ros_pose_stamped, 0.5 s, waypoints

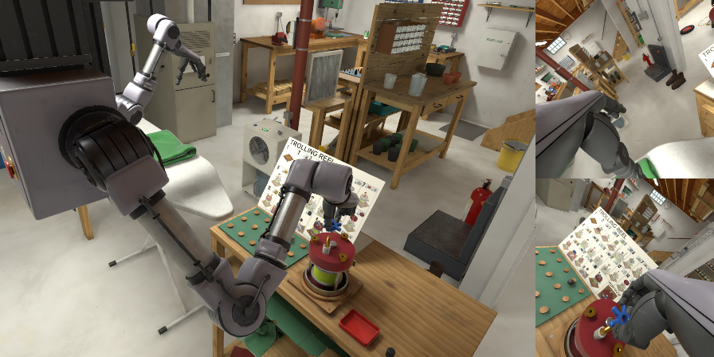R 516 -367 241, 5 0 -100, 94 33 5, 25, tips 15 25 124, 23 71 125, 5 59 125, -12 43 56, -28 40 50. L 593 425 416, 0 0 -100, -100 0 0, 96, tips 15 12 123, 26 -105 124, 5 -106 125, -16 -106 122, -40 -102 103. Base. Camera -148 -771 805, 61 60 -51, 73 -68 7
right_pose: {position: {x: 0.5158, y: -0.3673, z: 0.2411}, orientation: {x: 0.577, y: 0.816, z: 0.014, w: 0.022}}
right_gripper: {position: 0.0248}
right_thumb: {thumb_x: 0.0150, thumb_y: 0.0253, thumb_z: 0.1238}
right_index: {index_x: 0.0226, index_y: 0.0712, index_z: 0.1255}
right_middle: {middle_x: 0.0050, middle_y: 0.0590, middle_z: 0.1254}
right_ring: {ring_x: -0.0118, ring_y: 0.0428, ring_z: 0.0559}
right_little: {little_x: -0.0277, little_y: 0.0400, little_z: 0.0505}
left_pose: {position: {x: 0.5926, y: 0.4245, z: 0.4157}, orientation: {x: -0.707, y: 0.707, z: 0.000, w: 0.000}}
left_gripper: {position: 0.0960}
left_thumb: {thumb_x: 0.0150, thumb_y: 0.0120, thumb_z: 0.1231}
left_index: {index_x: 0.0259, index_y: -0.1054, index_z: 0.1244}
left_middle: {middle_x: 0.0050, middle_y: -0.1062, middle_z: 0.1253}
left_ring: {ring_x: -0.0161, ring_y: -0.1064, ring_z: 0.1217}
left_little: {little_x: -0.0397, little_y: -0.1020, little_z: 0.1032}
base: {forward: 0.0000, left: 0.0000, turn_left: 0.000}

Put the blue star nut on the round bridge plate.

right_pose: {position: {x: 0.5164, y: -0.3663, z: 0.2002}, orientation: {x: 0.580, y: 0.813, z: 0.019, w: 0.050}}
right_gripper: {position: 0.0095}
right_thumb: {thumb_x: 0.0154, thumb_y: 0.0459, thumb_z: 0.1177}
right_index: {index_x: 0.0216, index_y: 0.0612, index_z: 0.1234}
right_middle: {middle_x: 0.0050, middle_y: 0.0483, middle_z: 0.1207}
right_ring: {ring_x: -0.0117, ring_y: 0.0428, ring_z: 0.0559}
right_little: {little_x: -0.0275, little_y: 0.0401, little_z: 0.0504}
left_pose: {position: {x: 0.5927, y: 0.4245, z: 0.4153}, orientation: {x: -0.707, y: 0.707, z: 0.000, w: 0.000}}
left_thumb: {thumb_x: 0.0150, thumb_y: 0.0119, thumb_z: 0.1231}
base: {forward: 0.0001, left: 0.0001, turn_left: 0.000}
